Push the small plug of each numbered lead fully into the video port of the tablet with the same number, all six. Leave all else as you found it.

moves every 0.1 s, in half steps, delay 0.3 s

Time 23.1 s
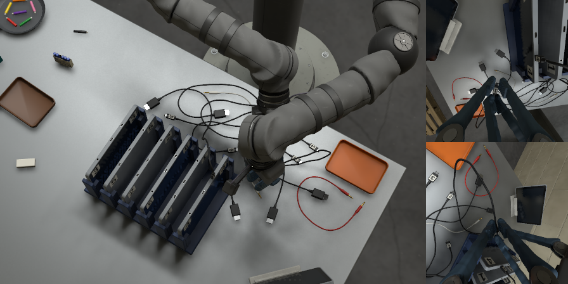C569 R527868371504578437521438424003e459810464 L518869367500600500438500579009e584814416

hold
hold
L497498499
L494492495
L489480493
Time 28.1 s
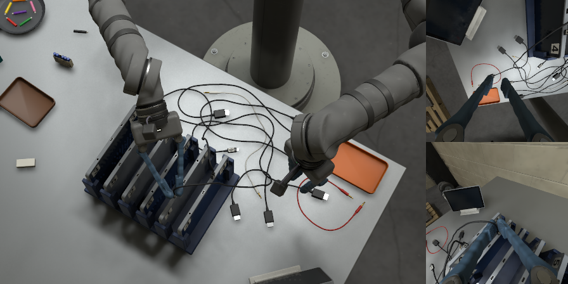C569 R473855354522558422404500473003e431838482 L540859363500600500438500579020e603808416

hold
R500530500
hold
hold
hold
hold
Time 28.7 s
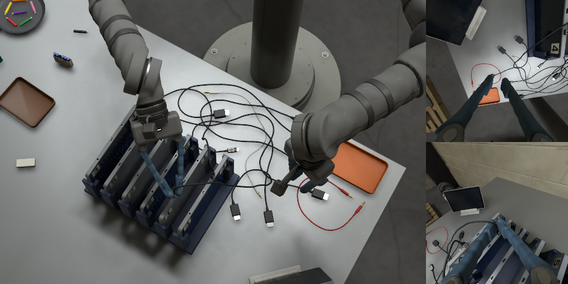C569 R473855355522557421404500473003e431838482 L540859363500600500438500579020e603808416

R497530499
hold
hold
R497532499
hold
hold
hold
R498530501
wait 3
R497526499
R497520499
R497512499
R498502501
R498496501
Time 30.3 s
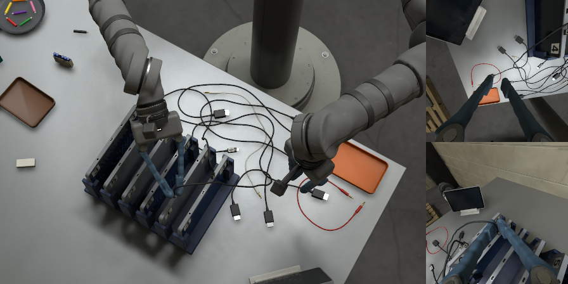C569 R473855355522557421404500473003e431838482 L540859363500600500438500579020e603808416

R498492501
hold
hold
hold
hold
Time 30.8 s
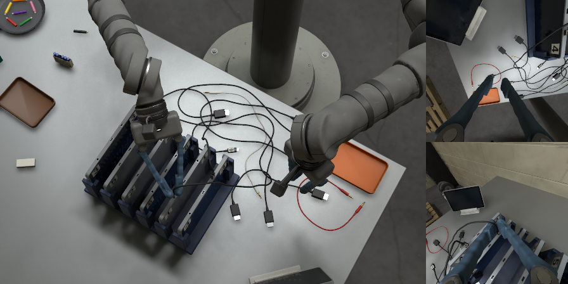C569 R473855355522559422404500473003e431837482 L540860363500600500438500579020e603808416

hold
R500502500497498499500
R502508499494498495500
R502514499494498494500
R500516500
R500518500
R500522500499500498500
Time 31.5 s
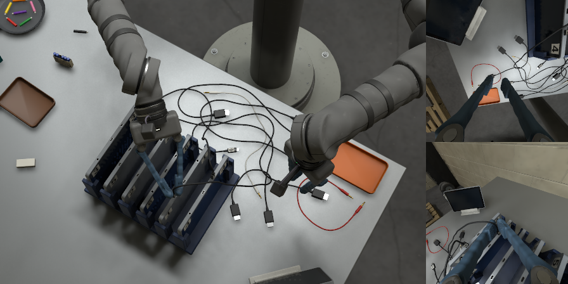C569 R473855355523557421404501473003e431837482 L540860363500600500438500579020e603808416

R500524500
hold
R499526498
R501528497
hold
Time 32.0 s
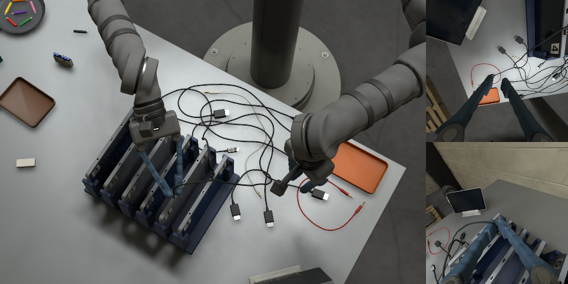C569 R473855355525554420404502472003e430840483 L540859363500600500438500579020e603808416

hold
R499530498
hold
hold
hold
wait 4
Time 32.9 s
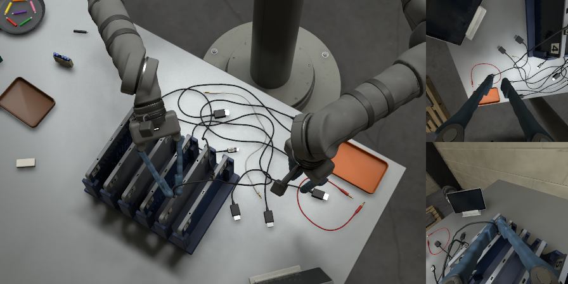C569 R473855355525554420404502472003e431840484 L540859363500600500438500579020e603808416

R499526498
R499520498
R499510498504502501500
R500502500504506499500
R498494501504514499500
R498490501501522497500
R498488501499526498500
R498490501497524497500e503496495
R497494499497516499500
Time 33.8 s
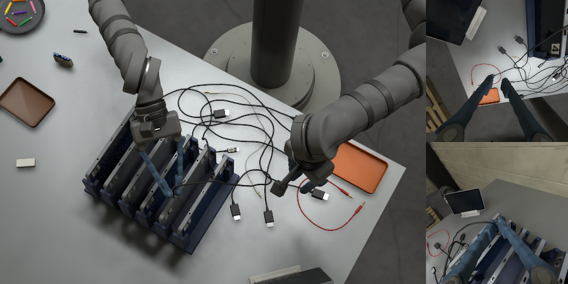C569 R473855355521555420403503476003e431840483 L540860363500600500438500579020e603808416

hold
hold
hold
hold
R500504500
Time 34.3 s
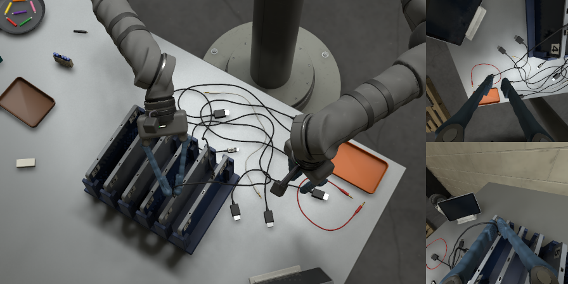C569 R473853355512554417401504489003e431839482 L540860363500600500438500579020e603808416

R500510500504496501500
R500516500
R499516498
R500516500
R500518500
R500520500
R500522500
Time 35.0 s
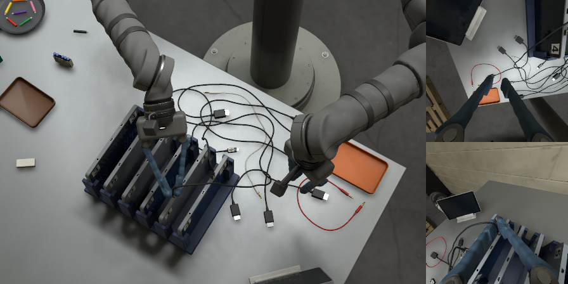C569 R473855355513556418401504487003e431839482 L540860363500600500438500579020e603808416

R500526500
hold
R500524500
R500526500
R498522501
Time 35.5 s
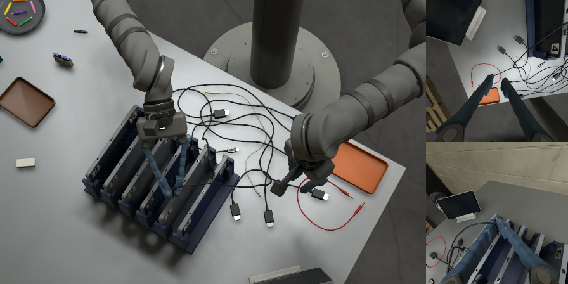C569 R473856354513555418401504487003e431840482 L540859363500600500438500579020e603808416

R498524501
R498526501
R498528501
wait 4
R498518501
R498508501504500501519
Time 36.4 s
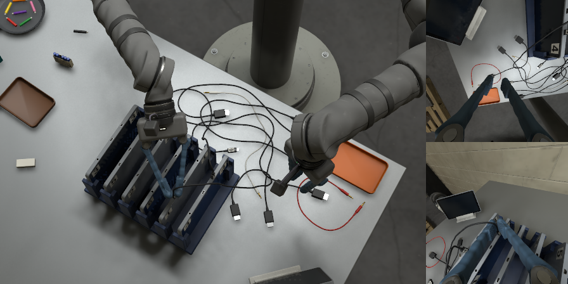C569 R473856355513555417401504487003e432840483 L540859363500600500438500579020e603808416

R498504501
hold
R498504501502500499500
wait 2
L499500503501502502500
R500500506 L490504514499506509500
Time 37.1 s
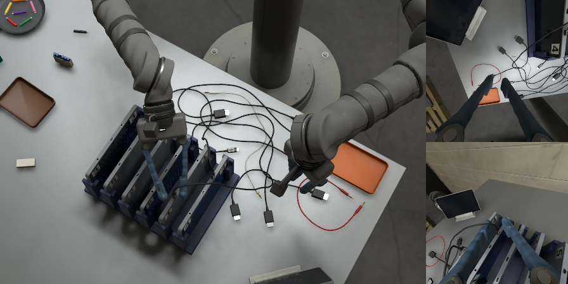C569 R472857355513556418401504487025e432840482 L540860363500600500438500579020e603808416

R498498515 L475510529497512518500e531538505
R496498528 L452518555494524533500
R492494542 L430524578489534547500
R491486557 L416530599485542559500
R488476571 L406532611480546565500
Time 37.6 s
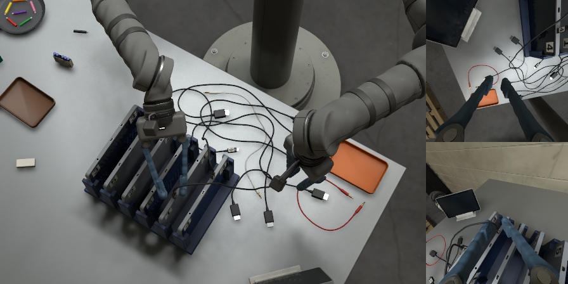C569 R472857356513556418401504487025e431840483 L538860366494600499442497581020e606810417

R488466583 L400536608477546568500
R487456592 L397542601474544565500e551636562
R485448599 L398558582474536558500
R483446601 L406572561475528549500
R485450601500494506500 L426578538482518537500
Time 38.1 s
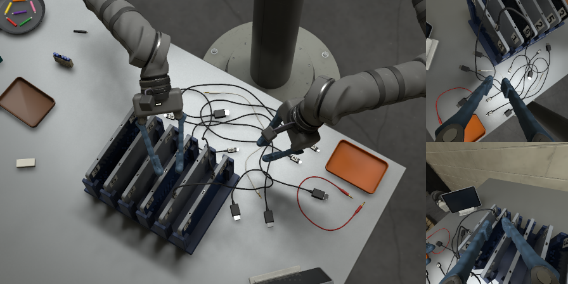C569 R470853369513556418401504487025e422841490 L520867385454589495472491595020e620831423

R487458594501486516500 L448572522489512524500
R491474580497468537500 L470554511
R497492566495452558497 L485536505
R501512552491436578500
R505522544488424590500 L498510501
